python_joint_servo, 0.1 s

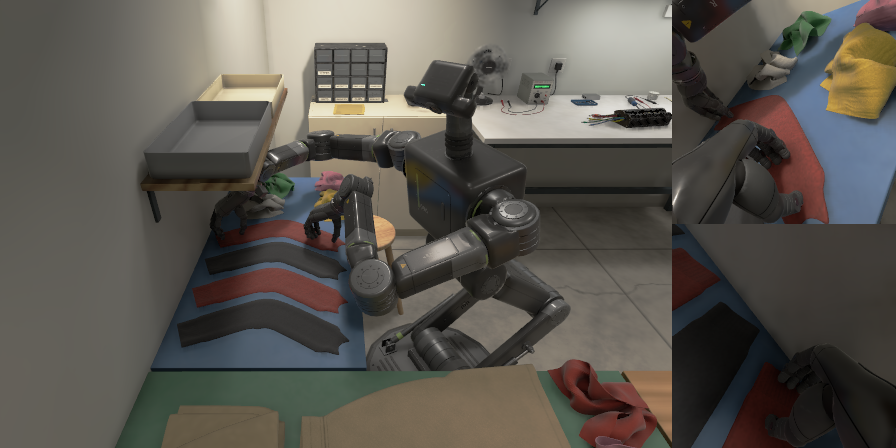R joints 78 60 -65 99 -123 67 -140, 594 -325 824, 2 1 -100, 100 -1 2, 42, tips 15 18 125, 21 75 125, 4 75 125, -12 76 122, -28 78 110. L joints 82 -5 -81 110 44 -83 54, 336 -202 824, 1 -2 -100, -58 81 -2, 42, tips 15 -18 124, 21 -75 125, 4 -75 125, -12 -76 122, -28 -78 109. Torso joints 172. Base. Camera 702 760 1538, -32 -77 -55, -92 39 0
right.servo_j([1.366, 1.052, -1.129, 1.736, -2.152, 1.172, -2.438])
right.gripper.move(0.042)
right.move_thumb(0.015, 0.018, 0.125)
right.move_index(0.021, 0.075, 0.125)
right.move_middle(0.004, 0.075, 0.125)
right.move_ring(-0.012, 0.076, 0.122)
right.move_little(-0.028, 0.078, 0.110)
left.servo_j([1.423, -0.079, -1.415, 1.919, 0.765, -1.452, 0.946])
left.gripper.move(0.042)
left.move_thumb(0.015, -0.018, 0.124)
left.move_index(0.021, -0.075, 0.125)
left.move_middle(0.004, -0.075, 0.125)
left.move_ring(-0.012, -0.076, 0.122)
left.move_little(-0.028, -0.078, 0.109)
torso.move(0.172)
base.move(0.000, 0.000, 0.000)

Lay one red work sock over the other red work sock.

right.servo_j([1.358, 1.053, -1.132, 1.735, -2.158, 1.162, -2.437])
right.move_ring(-0.012, 0.075, 0.122)
right.move_little(-0.028, 0.079, 0.110)
left.servo_j([1.449, -0.072, -1.446, 1.918, 0.776, -1.421, 0.972])
left.move_middle(0.004, -0.076, 0.125)
left.move_ring(-0.012, -0.077, 0.122)
